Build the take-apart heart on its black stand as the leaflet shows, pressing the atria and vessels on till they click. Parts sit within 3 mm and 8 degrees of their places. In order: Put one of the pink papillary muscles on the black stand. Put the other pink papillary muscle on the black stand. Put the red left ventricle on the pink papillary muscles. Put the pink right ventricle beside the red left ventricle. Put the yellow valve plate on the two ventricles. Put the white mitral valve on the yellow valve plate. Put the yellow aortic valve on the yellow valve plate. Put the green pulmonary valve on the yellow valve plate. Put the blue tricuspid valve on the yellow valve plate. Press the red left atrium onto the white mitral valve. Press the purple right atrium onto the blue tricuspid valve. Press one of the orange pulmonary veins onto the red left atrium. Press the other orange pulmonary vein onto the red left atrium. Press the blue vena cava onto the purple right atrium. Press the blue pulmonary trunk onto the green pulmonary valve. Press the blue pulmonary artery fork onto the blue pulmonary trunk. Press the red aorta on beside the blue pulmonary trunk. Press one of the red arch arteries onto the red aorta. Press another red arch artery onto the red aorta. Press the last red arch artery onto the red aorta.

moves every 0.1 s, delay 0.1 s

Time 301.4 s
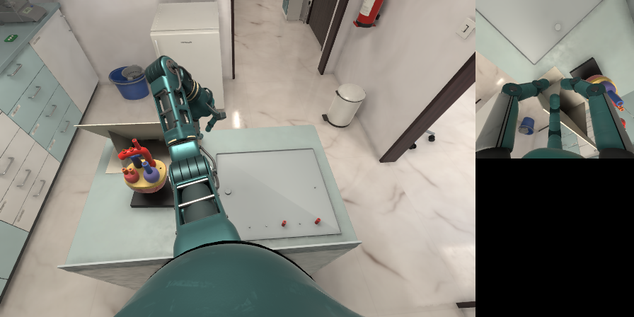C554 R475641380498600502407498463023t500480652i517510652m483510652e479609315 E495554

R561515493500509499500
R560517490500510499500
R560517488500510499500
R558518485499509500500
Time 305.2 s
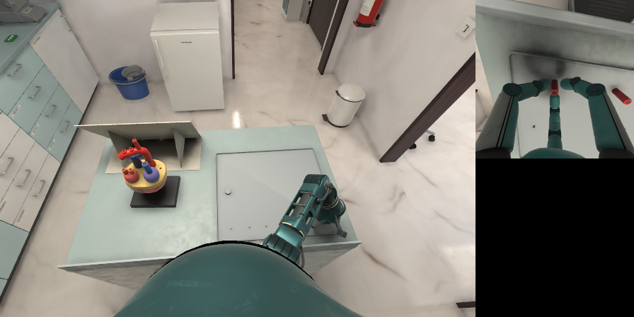C554 R578707328500600500404500529021t500481652i517510652m484509652e524638280 E495554

Rt500504500i497498500m504498500
Rt500504500i497498500m504498500
Ri497498500m504498500
Rt500504500i496498500m504497500
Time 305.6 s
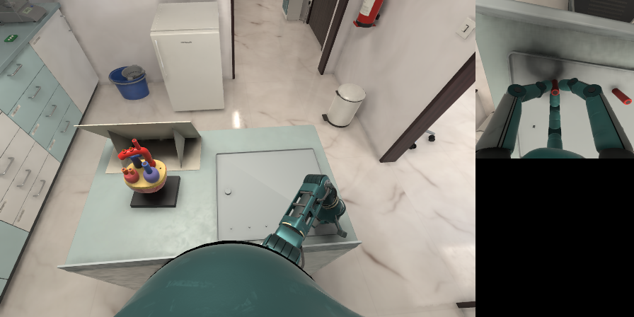C554 R578707328500600500404500529012t500486652i513508652m488507653e524638280 E495554

Rt500499500i496498500m500500499
R500500500t500509496i489494494m512493493
Rt500518489i478487484m524486483
Rt500520489i477487483m525485482
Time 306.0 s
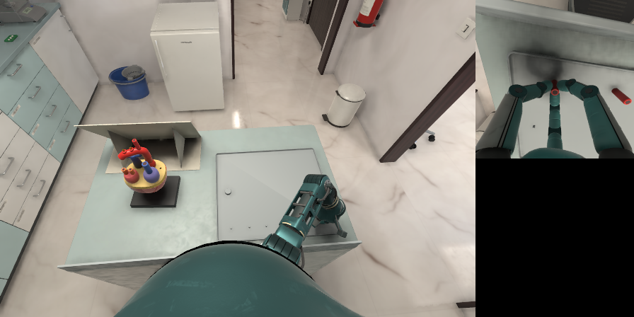C554 R578707328500600500404500529009t500487652i511506652m489506652e524638280 E495554

Rt500517490i480488485m522487484
R500497500
R500493500
R500490500
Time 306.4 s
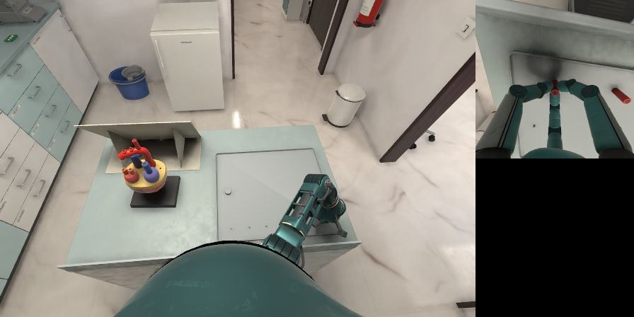C554 R578706328500600500404500529007t500488652i511506651m490506652e524638280 E495554

R500489500
R500488500
R500489500
hold
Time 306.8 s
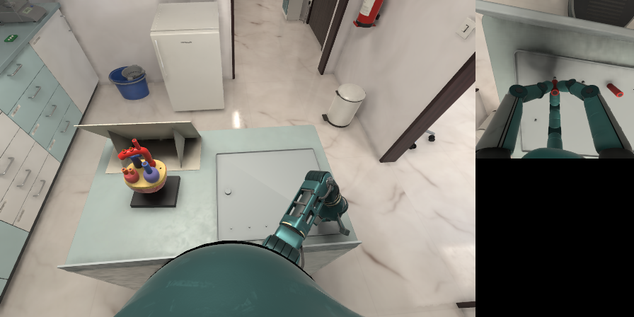C554 R578702328500600500404500529007t500488652i511506651m490506652e524639279 E495554

R500498500
hold
hold
R499492501
R498483502500499500500
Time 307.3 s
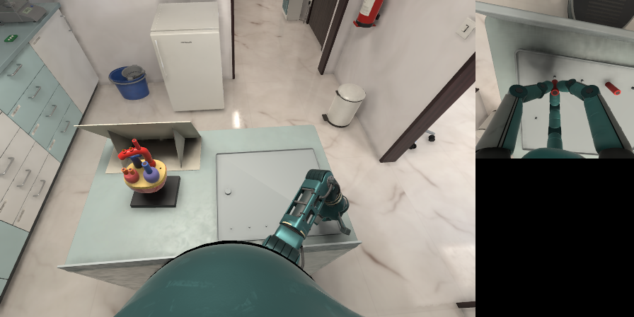C554 R578701328500600500404500529007t500488652i511506651m490506652e523639279 E495554

R496474506501497500500
R492468510500496500500t500517490i480488486m521487485
R487463517500494500500
R482459524500491500500t500518489i479487484m522486483
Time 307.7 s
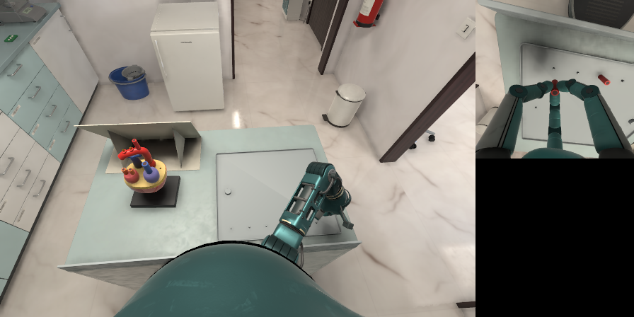C554 R576691331500600500403500526007t500488652i511506651m490506652e523639280 E495554

R476458530500488500500t500521487i476485481m525484480
R470459534500486500500t500523485i473484478m528483477
R466461535500485500500t500524485i472483477m529482476
R463463535499485501500i472483477m529482476
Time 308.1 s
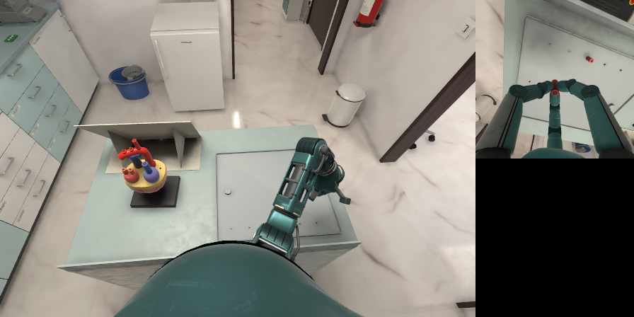C554 R566674342501600501400501510007t500488651i511506651m490506652e520636287 E495554

R459466535499484501500t500521486i475484480m526484479
R457467534500484500500t500517491i480488486m520487486
R454470532501484500500i480488486m520487486
R452472530500484500500i480487486m520487486
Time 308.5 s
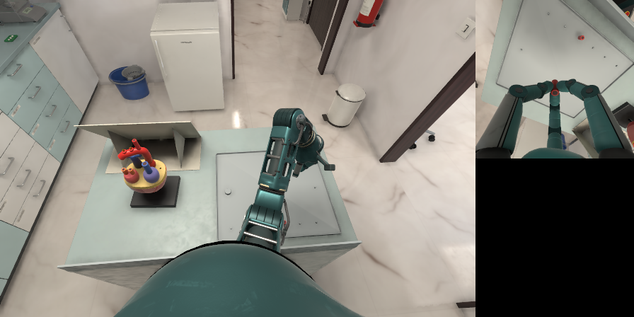C554 R549659357501600500401501487007t500488651i511506651m490506652e515630297 E495554

R450473528500483500500t500517490i480487486m520486485
R449474526500483500500i480487486m520486485
R447475524500484501500i480487486m520486486
R445477521500484501500i480487486m520486486
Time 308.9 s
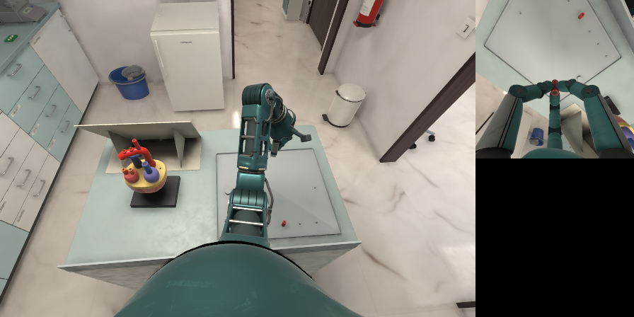C554 R529647369502600500407502463007t500488652i511506651m490506652e506624306 E495554

R443479518500484500500i480487486m520486486
R442480516500484500500i480487486m520486485
R441480513500483500500i480487486m520486485
R441481510500483500500i480487486m520486485
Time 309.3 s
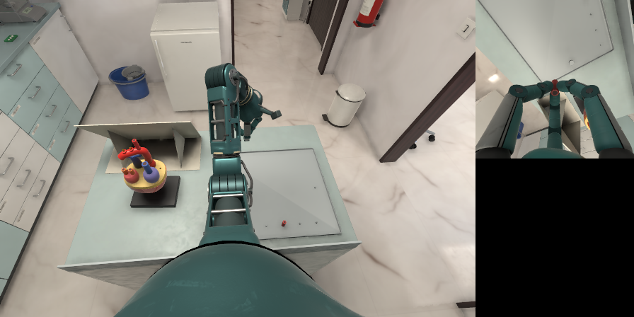C554 R505638377502600500418501443007t500488652i511506651m490506652e495617312 E495554

R440483507500484501500i480487486m520486485
R439484505501484501500i480487486m520486485
R438485501501484500500i480487486m520486486
R438486498500484500500i480487486m520486486
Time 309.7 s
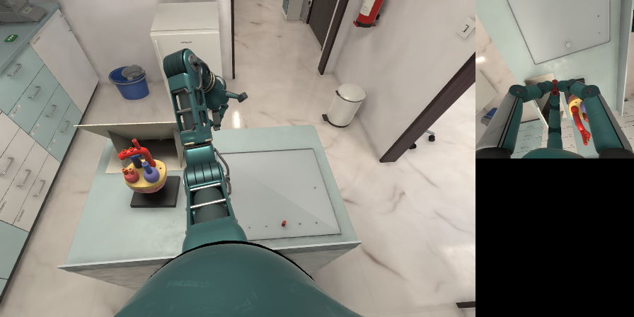C554 R480631380501600500434501425007t500488652i511506651m490506652e482611314 E495554

R438488495500484500500i480487486m519486486
R438490493500484500500i480487485m519487486
R439492490500484500500i480487485m519487486
R439493487500484500500i480486485m519487486
